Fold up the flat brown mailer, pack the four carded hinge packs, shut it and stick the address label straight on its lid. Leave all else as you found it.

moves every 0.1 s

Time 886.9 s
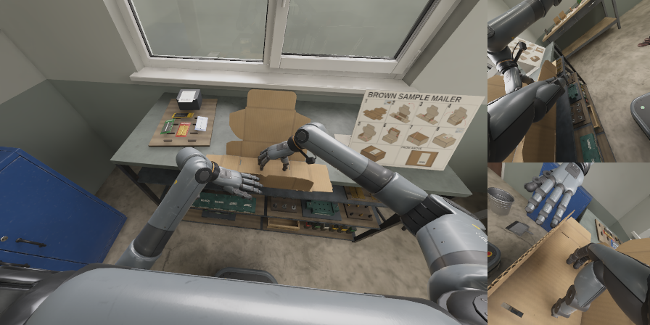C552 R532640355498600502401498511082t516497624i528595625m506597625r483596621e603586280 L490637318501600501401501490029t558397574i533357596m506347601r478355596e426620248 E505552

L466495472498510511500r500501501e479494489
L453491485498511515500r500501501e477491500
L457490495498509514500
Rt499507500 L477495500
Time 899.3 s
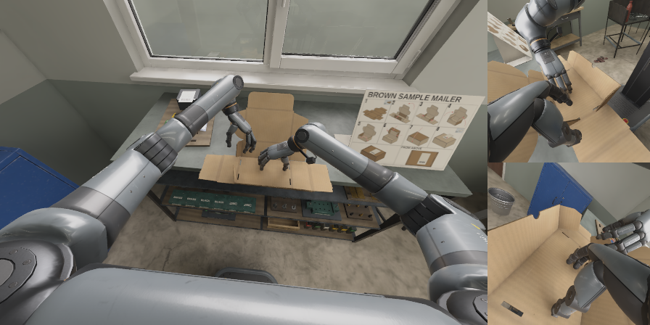C552 R532640355498600502401498510082t517497623i528595625m506596625r483596621e603586280 L494624366476591466404483523064t517485624i527417626m506393624r483408621e446574313 E505552

Rm500496500 L500529503i500505499
L500527503
L500517503
L500507502
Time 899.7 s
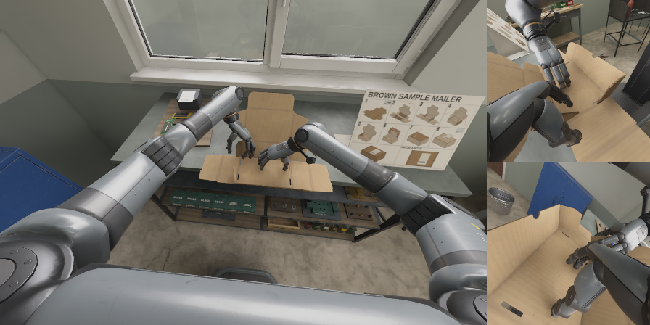C552 R532640355498600502401498510082t517497623i528595625m506596624r483596621e603586280 L494633367476591466404484523062t517485624i526421625m506393624r483408621e449576312 E505552

Rm500496501
hold
Lt500496500i499507500
L501501502t500481500i499506501
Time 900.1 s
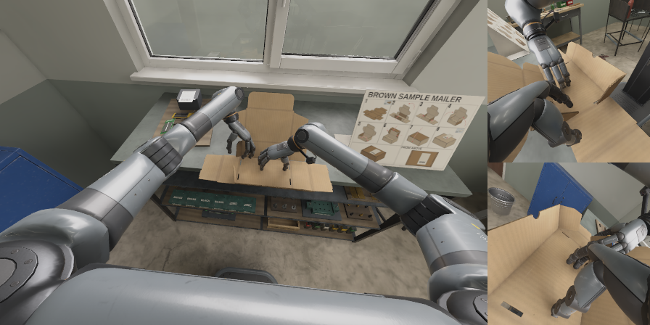C552 R532640355498600502401498510082t517497623i528595625m506596624r483596621e603586280 L494633367476591466404483523058t517483624i526425625m506393624r483408621e449576312 E505552

Lt500475497i499513498
Rt500510502 Lt501474495i499513497
Lt503475493i499513497
Lt504480494i499513496
